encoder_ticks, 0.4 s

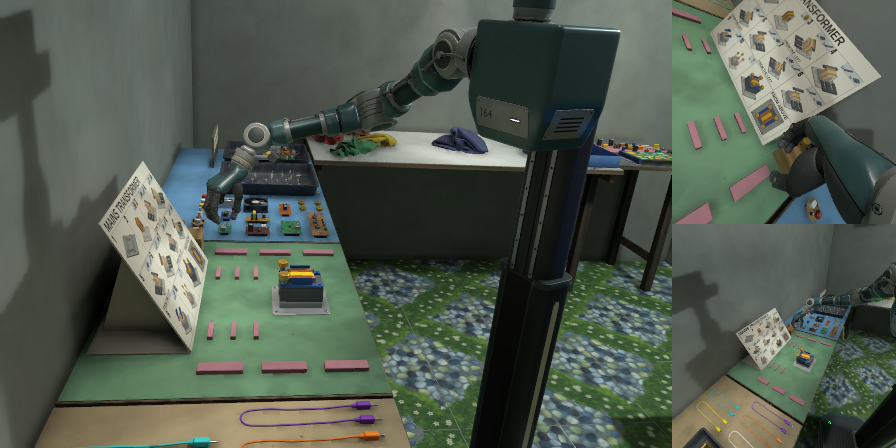R joints -5 60 1 66 92 -46 -50, 448 -555 111, 2 0 -100, 97 23 2, 35, tips 15 22 124, 23 72 125, 6 72 125, -10 40 66, -22 39 59. Torso joints 869. Base. Camera 897 803 644, -47 -81 -35, -88 48 7
1996,2729,2061,2804,3097,1525,1477,35,15,22,124,23,72,125,6,72,125,-10,40,66,-22,39,59,869,0,0,2048

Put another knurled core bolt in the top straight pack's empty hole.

2285,2668,1881,2637,2764,1589,1944,36,15,22,124,23,73,125,6,72,125,-10,40,66,-21,39,59,869,0,0,2048
